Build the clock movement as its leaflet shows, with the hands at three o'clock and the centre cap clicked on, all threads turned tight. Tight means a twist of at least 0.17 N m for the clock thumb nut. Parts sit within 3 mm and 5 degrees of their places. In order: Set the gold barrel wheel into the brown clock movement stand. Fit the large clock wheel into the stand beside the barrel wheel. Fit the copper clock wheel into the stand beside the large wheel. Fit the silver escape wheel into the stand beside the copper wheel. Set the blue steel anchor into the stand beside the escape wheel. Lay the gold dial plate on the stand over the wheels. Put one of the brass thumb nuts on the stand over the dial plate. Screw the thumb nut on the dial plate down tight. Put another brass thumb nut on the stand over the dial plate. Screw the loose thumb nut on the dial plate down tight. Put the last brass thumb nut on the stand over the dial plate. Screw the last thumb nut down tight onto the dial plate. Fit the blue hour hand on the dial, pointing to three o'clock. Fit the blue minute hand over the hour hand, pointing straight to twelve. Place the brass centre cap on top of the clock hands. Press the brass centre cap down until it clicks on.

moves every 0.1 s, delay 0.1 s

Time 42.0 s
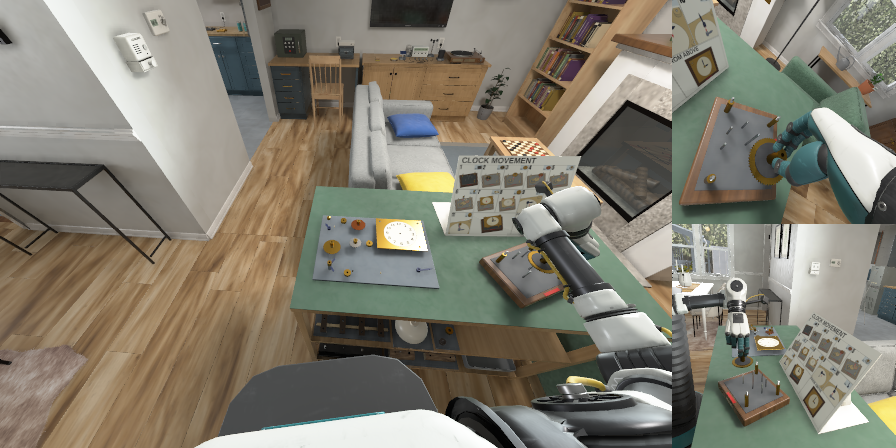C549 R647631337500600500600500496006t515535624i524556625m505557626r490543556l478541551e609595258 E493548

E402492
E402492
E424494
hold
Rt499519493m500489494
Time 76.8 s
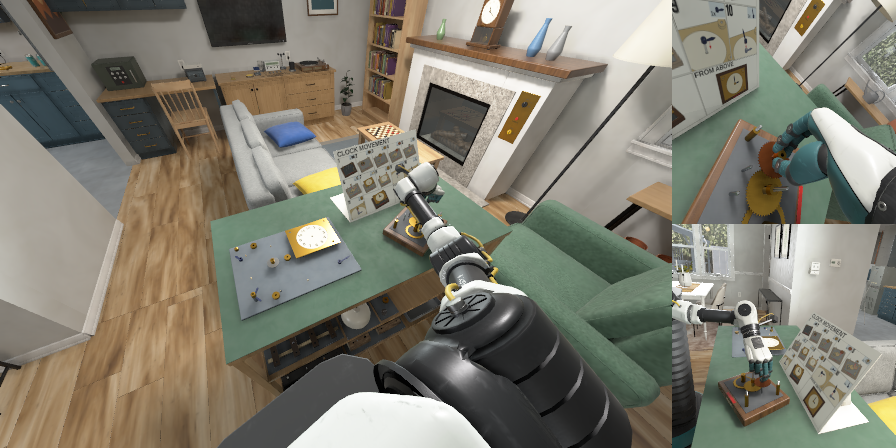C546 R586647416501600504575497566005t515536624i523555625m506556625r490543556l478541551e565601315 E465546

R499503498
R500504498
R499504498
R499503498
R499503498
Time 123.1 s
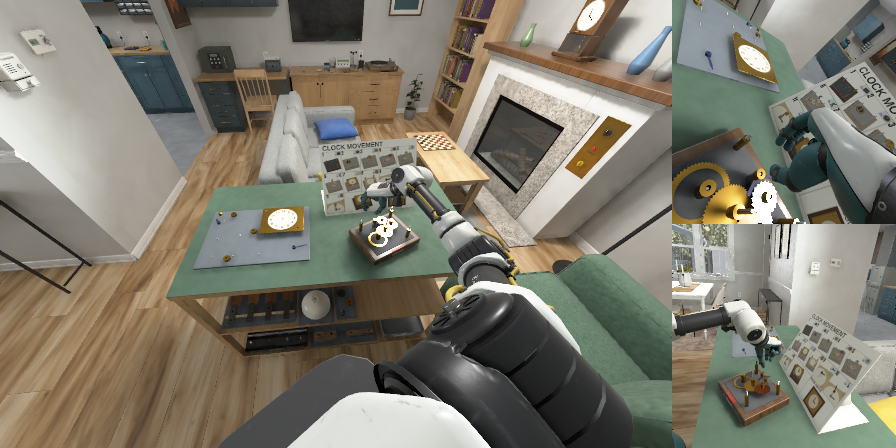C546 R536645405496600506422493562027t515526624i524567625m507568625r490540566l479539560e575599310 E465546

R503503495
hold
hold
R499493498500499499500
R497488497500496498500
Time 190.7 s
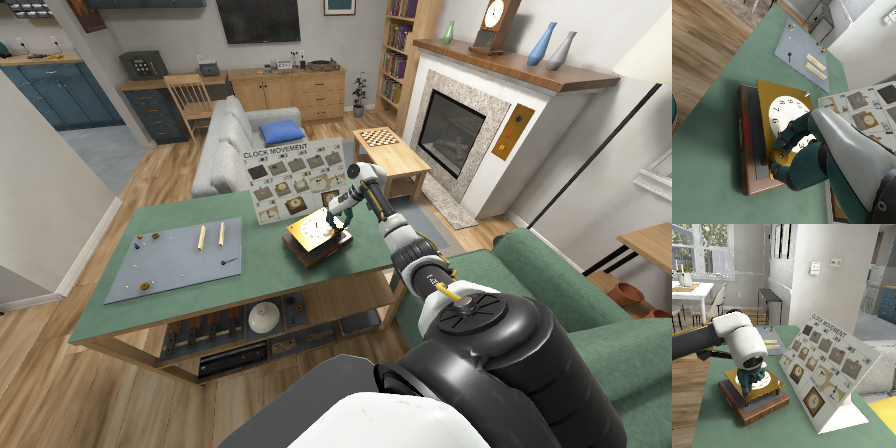C546 R503649391501600500401501510017t515529624i524561625m507562626r490540564l479539557e548609315 E465546

R500498499501553500500m499489495r500500497l501500497
R500498498501553500500
R500498498501554501500i498493498r500500497
R500498499501556500500r500500497l500500498
R500498499501557500500
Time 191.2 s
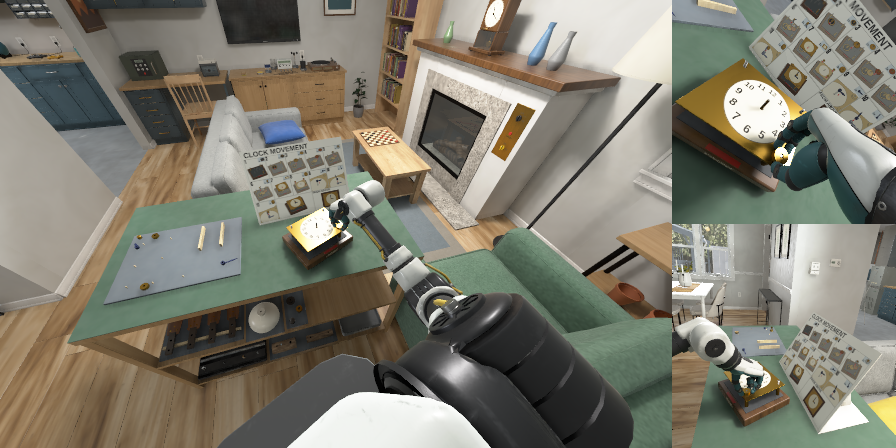C546 R503649391500600499450500587017t515529624i524561625m506561626r490540560l479539554e549621300 E465546

R500498498500557499500
R501498498500559499500m500490496r500501498l500501498
R501498498500561499500
R500498498500563499500
R500498498500563498500t500513497r499501499l500501499
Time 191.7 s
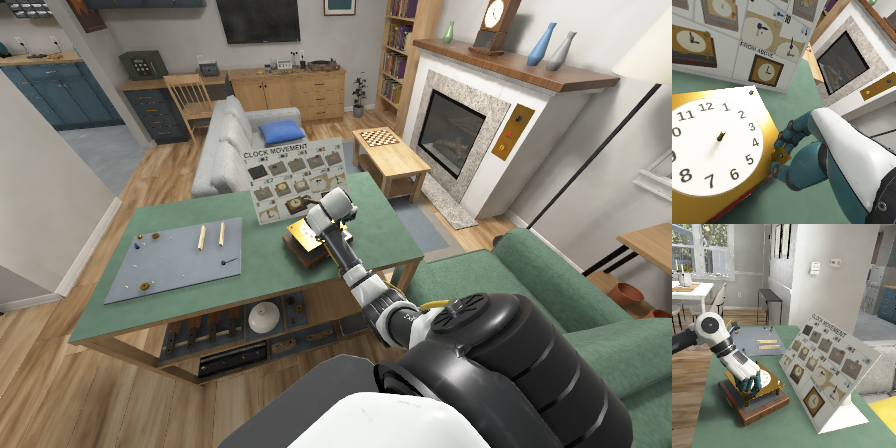C546 R504649391499600500549501587017t516529624i524561625m506561626r491540557l479540552e523624298 E465546

R500498498500563498500
R500498498500562499500
R500498498500558499500t500514496r500502499l500501500
R500498497499551499500
R499497497499545500500
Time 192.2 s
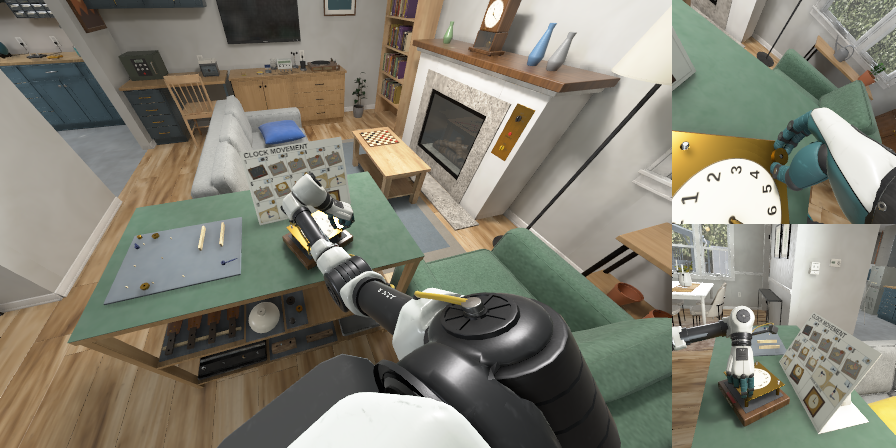C546 R504649391500600500599500511017t515528624i524560625m506560626r490542556l478542551e507611310 E465546

R500497497500534500500
R500497497500518500500
hold
hold
hold
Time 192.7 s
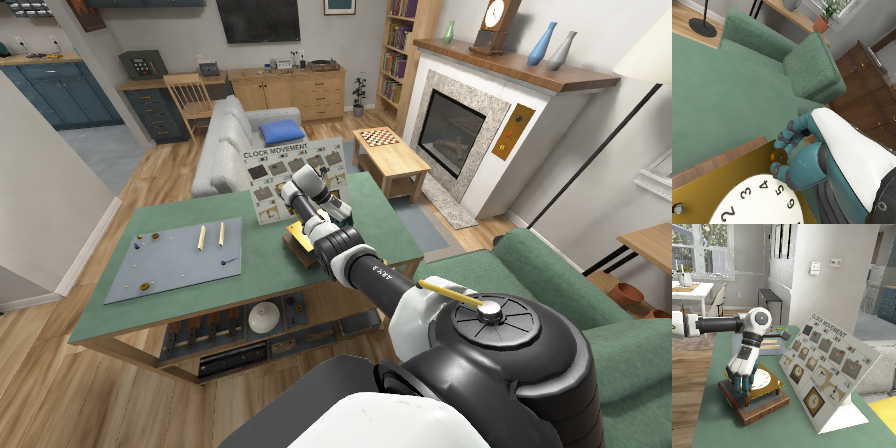C546 R504649391500600500596500472017t515528624i524560625m506560626r490543556l478542551e501597320 E465546

R499498498500498500500t500507498i499497499m500495498
R499498499500495500500t499500500i500499500m500500501
R499498499500482500500t500498500i500502500m500502500
R499498499501468500500t500496500i500504500m500504500
R500499499501460500500t500494500i500508500m500509499r500499502l500499501
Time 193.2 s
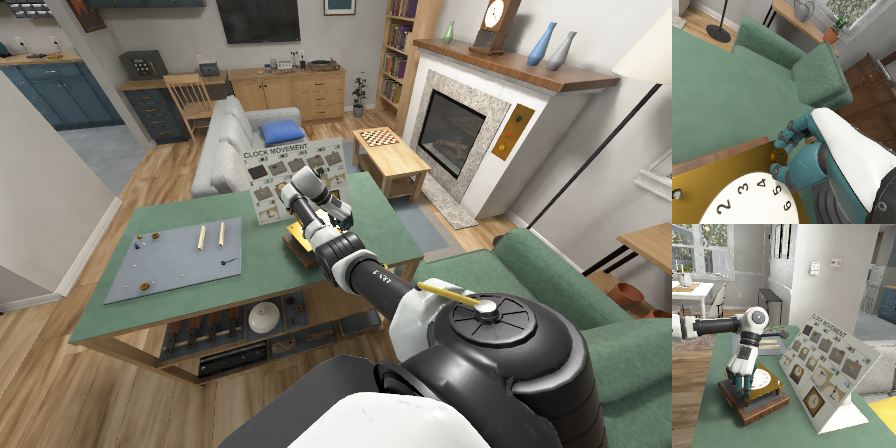C546 R504649391500600500600500495022t515526624i524563626m506563626r490543556l478542551e503604316 E465546

R500498499500453500500t500496500i500508500m500509499r500497503l500500503
R500498499500445500500t499500500i500505500m500505499r500498506l500499504
R500498499501440500500t500502500i500501500m500500499r500499504l501497504
R501498498501438500500m500498500r500500503l501498505
R500499498500437500500i500499500r500500502
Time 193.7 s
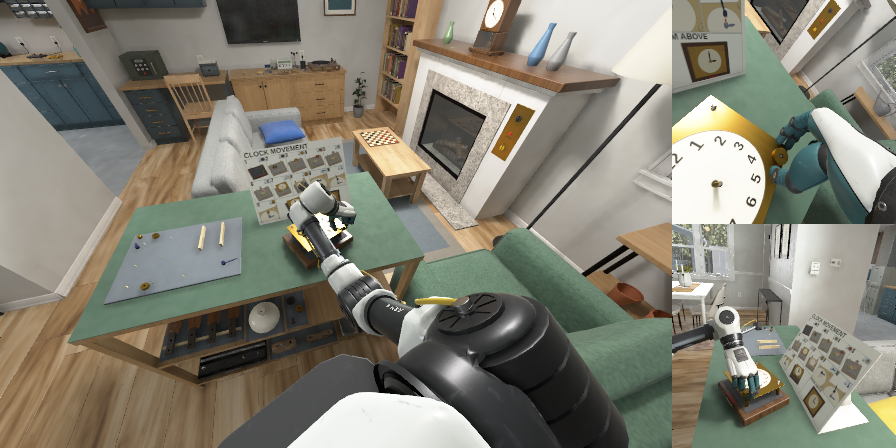C546 R504649391500600500562500579030t515524624i524570626m506569625r490540561l478539556e518622300 E465546

R500498499500437500500r500500502
R499498499501439500500r500500502l500500502
R499498499501441501500r500500502
R498499498500443501500r500500502
R499498499499444501500r500500502
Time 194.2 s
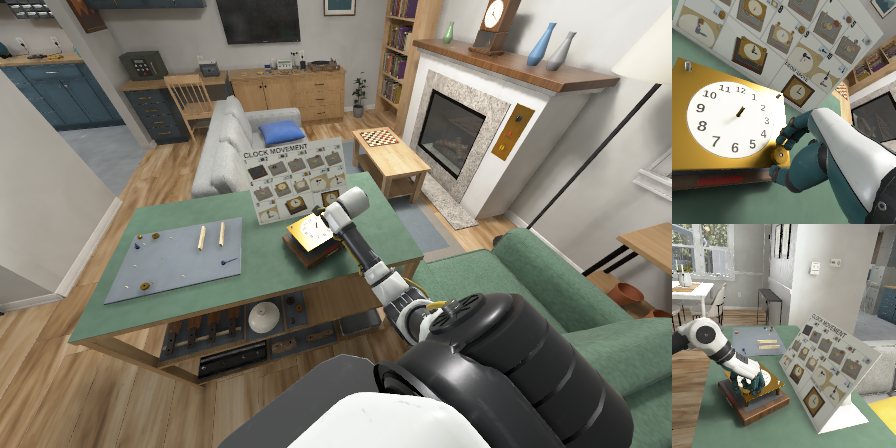C546 R503649391501600500462500592030t515524624i524569626m506569625r490540565l478539560e545623299 E465546

R499498499499445501500
R500498499499447501500
R500498499499449501500
R500497499499449501500
R499497499499448501500
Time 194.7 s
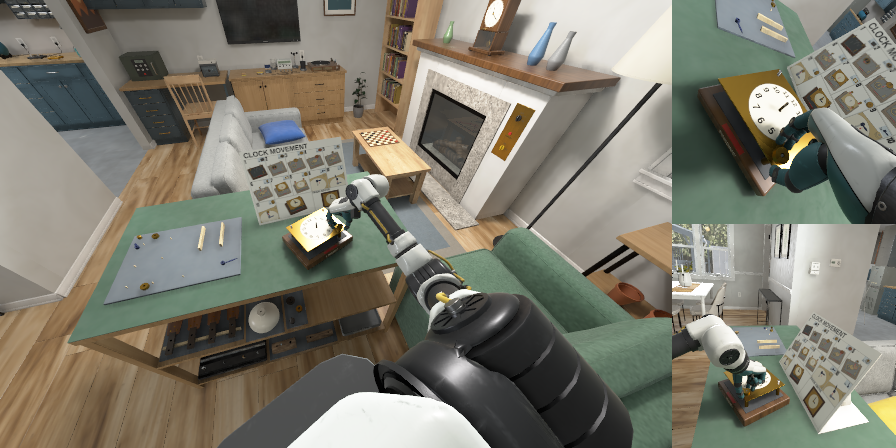C546 R503650391501600501403501524030t515524624i524569626m506569625r490540566l478539560e551611312 E465546

R499497499499451501500
R499497498499458501500
R499497498500464500500
R500498498500467500500
R500497497500475500500
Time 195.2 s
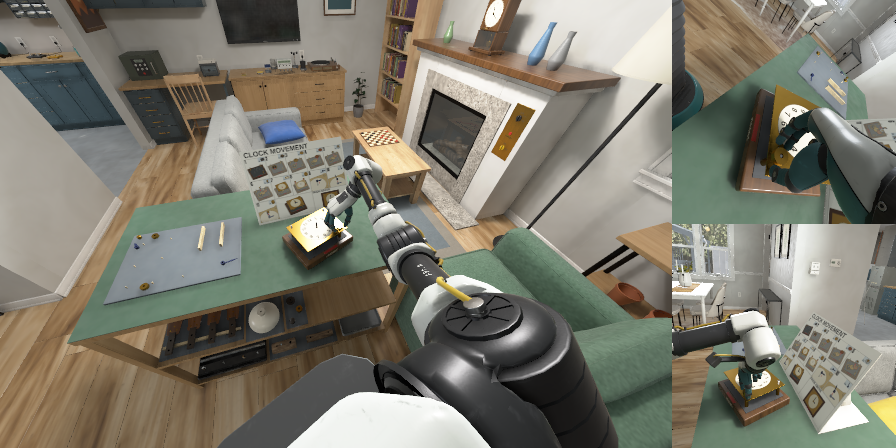C546 R503650391500600500411500454030t515524624i524569626m506569625r490540566l478539560e532597327 E465546

R500497497500487499500
R500497497500496499500
hold
hold
R500498498500502500500t500505500i500494500m500495500
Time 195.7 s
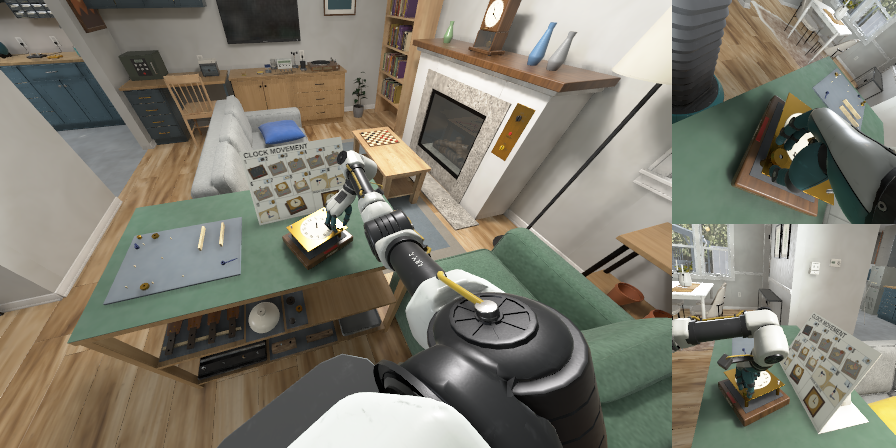C546 R503649391500600500417500444030t515524624i524569626m506569625r490540566l478539560e528593329 E465546

hold
R500498498500503500500t500505500i500494500m500495500
R499498498t500499500i500494500m500495500
R499498497500503500500i500494500m500495500
R499498497501505500500i500498500m500494500
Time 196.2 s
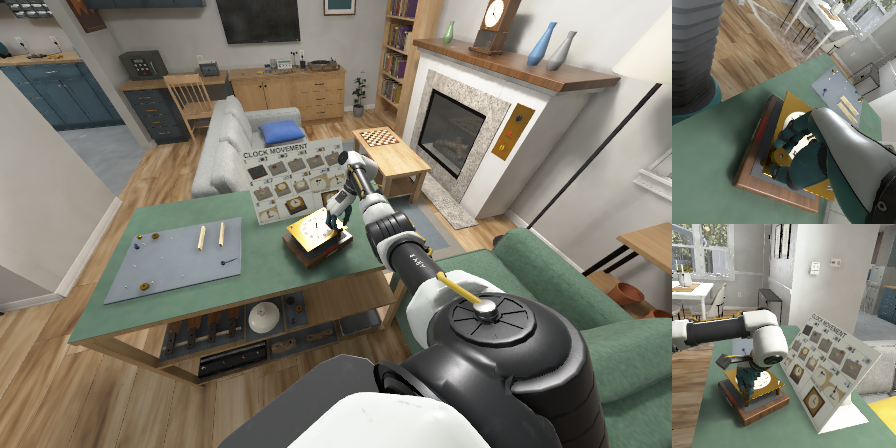C546 R503649391500600500415500447021t515525625i524561626m506562626r490540566l478539560e529595328 E465546

R501499499501517500500t501509498i499498499m500499499
R501499499500529500500t501515496i499497498m500498498r500500497l501500497
R501499498500536500500t502519495i499494498m500496497
R500498498500542500500t502516496i499493498m499494497r500500497
R499498499500548500500t504514497m499493497r500500497l501500497
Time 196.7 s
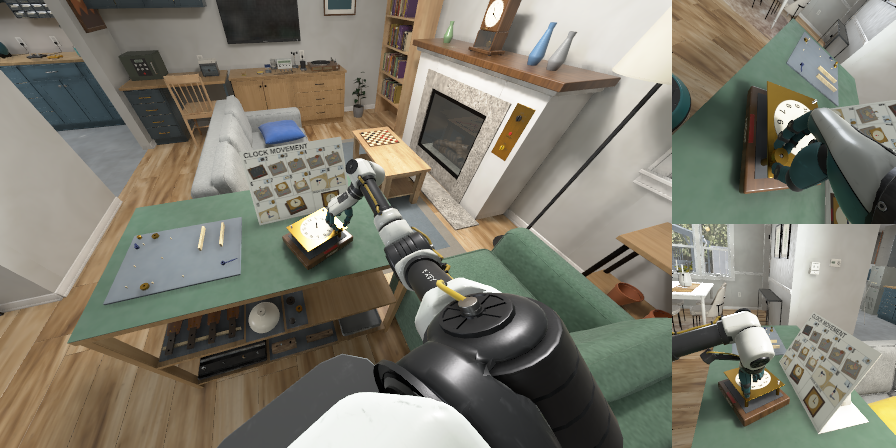C546 R503649391501600500400501494017t513530624i524561626m506562625r490540563l479539557e544607318 E465546

R499498498500551501500i498492497m499492497r500500497
R499498498501552501500
R500498499501553500500r500500497l500500498
R500498499501554500500
R499498499501555500500
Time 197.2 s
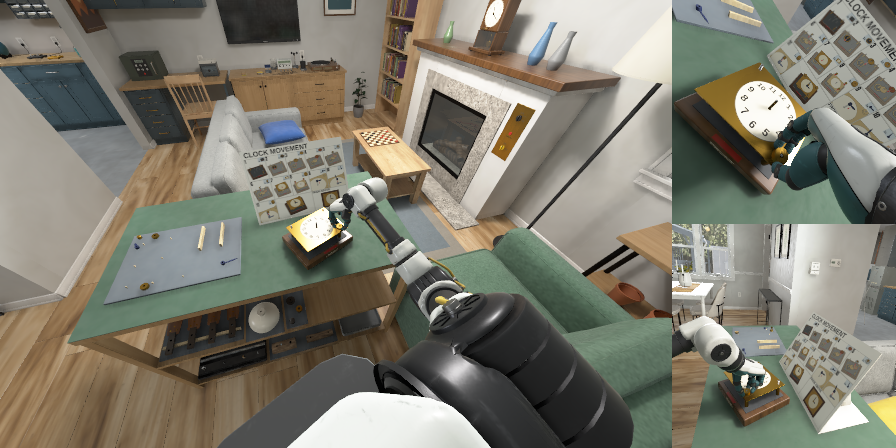C546 R503649391500600499434500576017t514530624i524561625m506562625r490540559l479539554e552619303 E465546

R500498499501556499500r500501498l500501498
R500498499500557499500
R500499499500559499500
R500498499500561499500i498491497r499501499l500501499
R500498499500562499500
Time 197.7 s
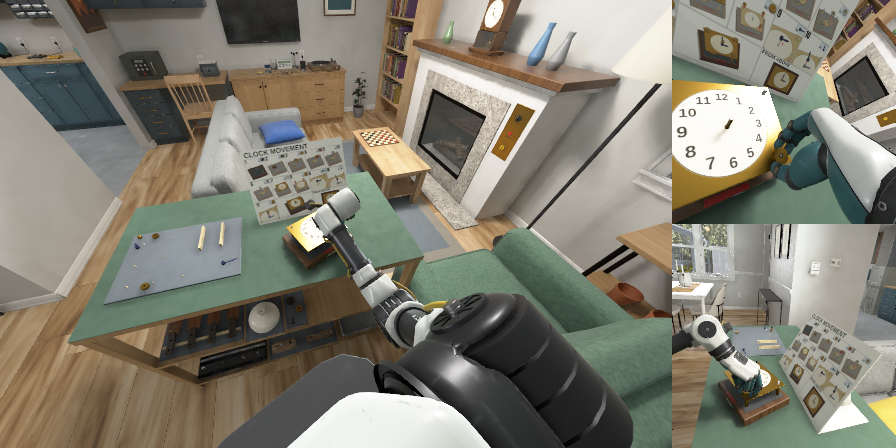C546 R504649391499600500529501596017t515530624i524561625m506561625r490541557l479540552e527625297 E465546

R500498499500563498500
R500498499499563498500m500494497r500502499l500501499
R500498499499561499500
R500498498500557499500
R500498498500550498500
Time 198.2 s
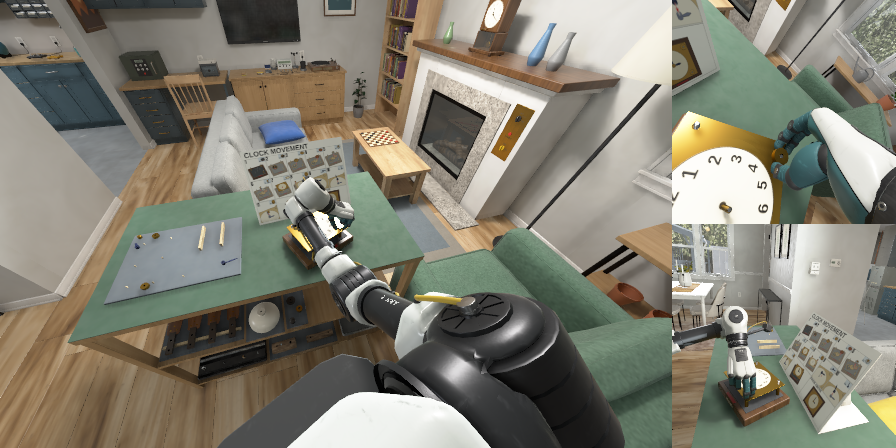C546 R504650392499600501598501521017t514529624i524561625m506561625r490543556l478542551e507611310 E465546

R500497498499544499500
R500497498499535500500
R500497498499521500500
hold
hold
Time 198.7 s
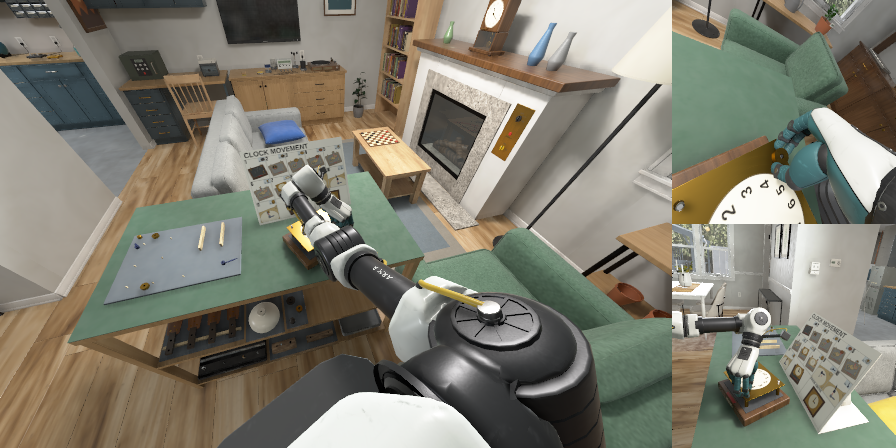C546 R504650391500600500596500472017t514529624i524561625m506561625r490543556l478542550e501597320 E465546

hold
R500498498500499500500t502509498i499495499m500496499
R500498498500495500500t500501500i500499500m500499500
R500498498500482500500t500498500i500502500m500502500
R499498498500469500500t500496500i500504500m500504500
R499498498500461500500t500495500i500507500m500506500r500499501l500499501
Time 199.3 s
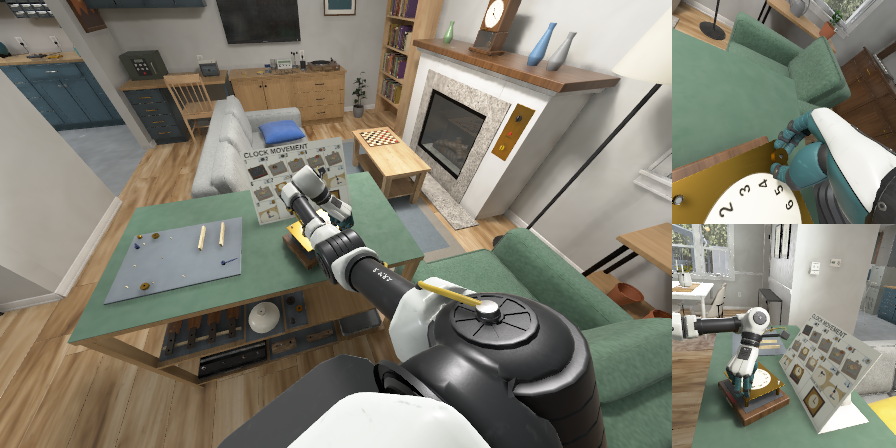C546 R504649391500600500599500488021t514527625i524562626m505563625r490543556l478542550e504604316 E465546

R499498498500453500500i500506500m500506500r500499502l501497503
R500499498501445500500t501499500m501504500r500498506l500499504
R500499498501441500500r500499504l501498504
R501498499501438499500t501501500r500497504l501499505
R500498499500437500500t500501500r500498503l501499504
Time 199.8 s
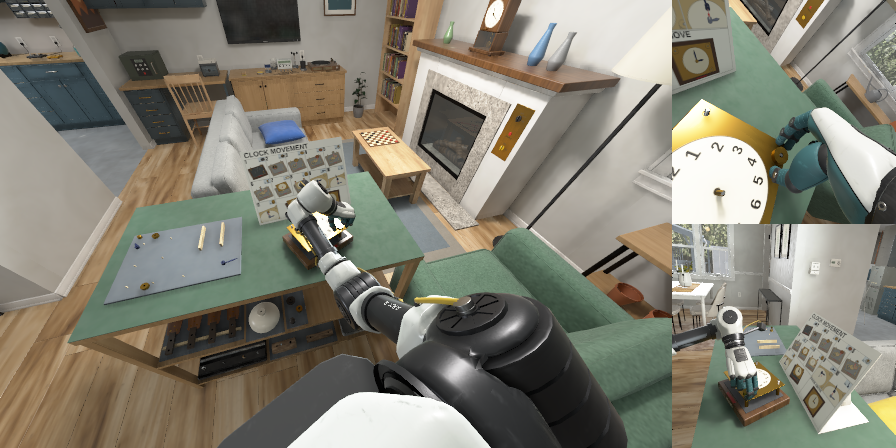C546 R504650391500600500571501571030t515524625i524569626m506569625r490541561l478539555e518622300 E465546

R499498499500436500500r500499503l500500503
R499498499500439501500r500500502
R499498499500441501500l500500501
R499498499500443501500r500501502l500500501
R498498498500444501500
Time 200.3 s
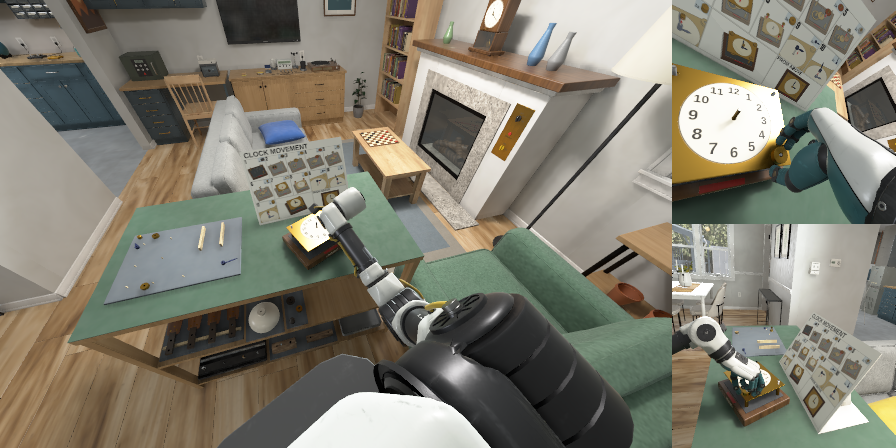C546 R504650391501600500471501596030t515524625i524569626m507569625r490539564l479539559e545623299 E465546

R499498498500446501500
R499498499499447501500
R500497500499449501500
R500497500499449501500
R499498499499449501500
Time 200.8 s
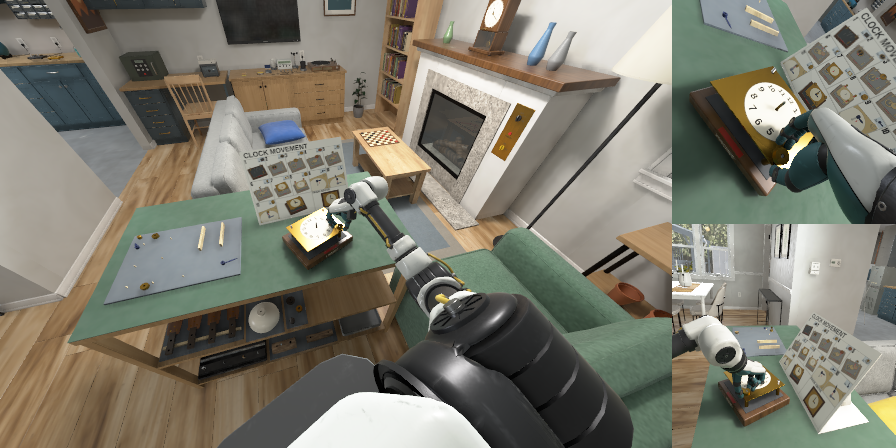C546 R503650391501600501406501533030t515524625i524569625m507569625r490540566l478539559e551611312 E465546

R499497499499451501500
R499497498499457501500
R499497498499463500500
R500498497500466500500
R500497497500475500500
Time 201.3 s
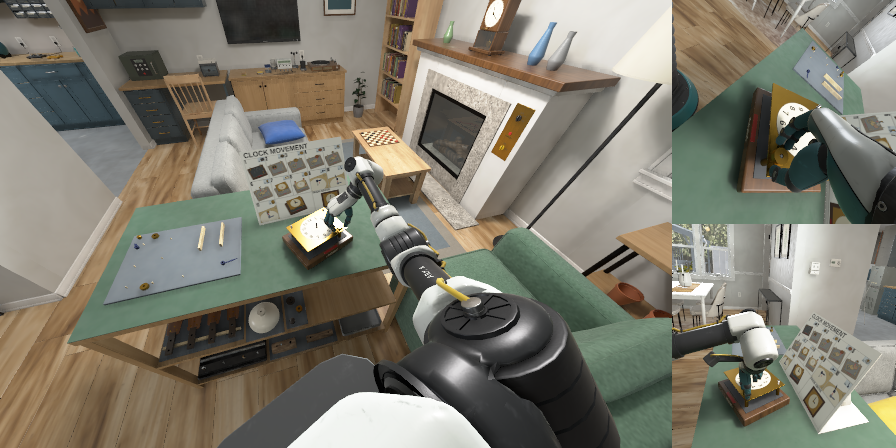C546 R503650391500600500409500459030t515525625i524569625m507569625r490540566l478539559e532597327 E465546

hold
R500497498500497499500
hold
hold
R499498498500501500500t500506500i500495500m500495500
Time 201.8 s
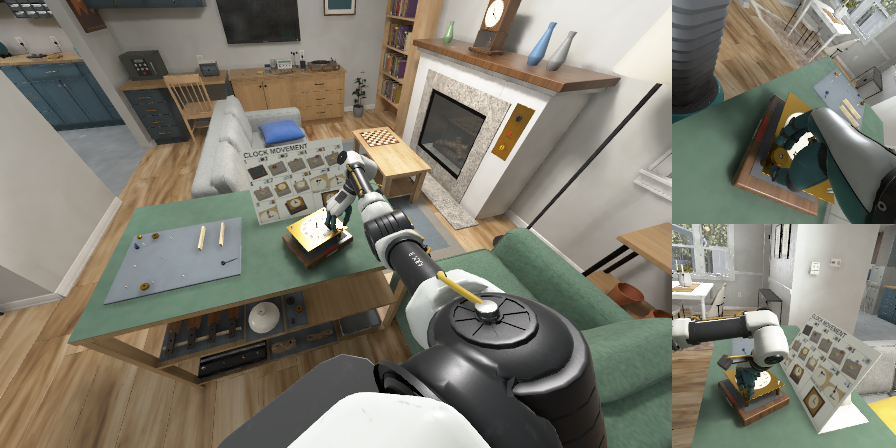C546 R503649391500600500417500444030t515525625i524569625m507569625r490540566l478539559e528593329 E465546

R499498498500502500500
R500498498500503500500t500506500i500495500m500495500
R500498498500503500500t500500499i500494500m500495500
R499498497500503500500i500495500m500495500
R499498498501505500500i500494500m500495500
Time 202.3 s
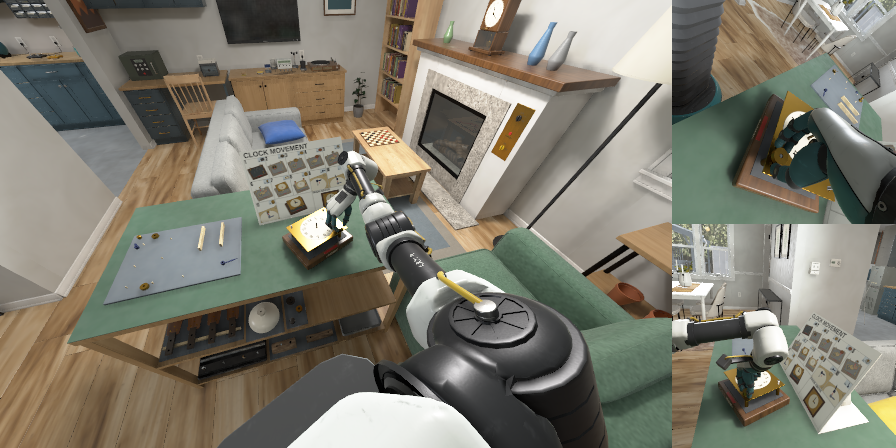C546 R503649391500600499415500447021t515527625i524562626m507563626r490540566l478539559e529595329 E465546

R500498499501516500500i500500499m500494500
R501498499501528500500t501507499i499497499m500498499
R502499498500535500500t501513498i499494498m499497498r500500498l501501498
R501498498500540500500t502517496i499492498m499495496r500500497
R500498499500547500500t502515496m499493496l501501497
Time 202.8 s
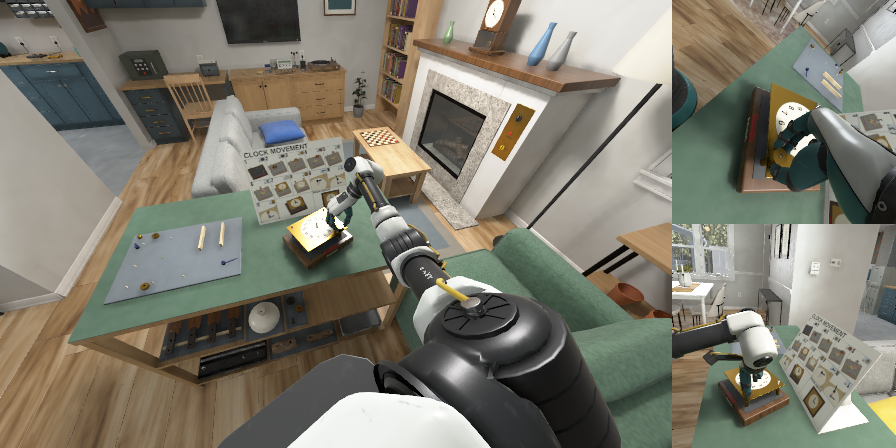C546 R503649391501600500401501484018t514528624i524561626m506561626r490540565l479539558e544606319 E465546

R500498498500551501500t503513496i498492497m500492496r500500497
R500498498501553501500r500500497l500500498
R500498499501553500500i498492497l500500498
R499498499501554500500t504512497r500500497l500500498
R499498499501556500500
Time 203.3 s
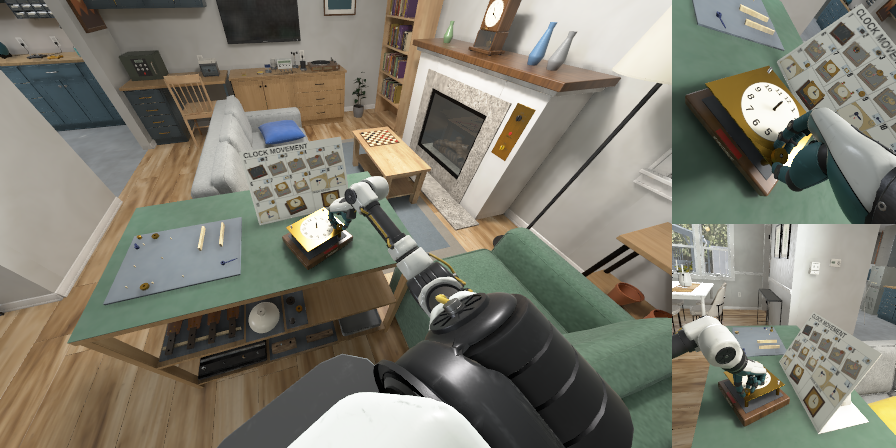C546 R503650391500600499426501567017t514529624i524561625m506561625r490540561l479540555e552618303 E465546

R500498499501556500500r500501497l500501498
R500498498500557499500
R500498498500559499500
R500498498500561499500i498491497r499501498l500501498
R500498498500562499500
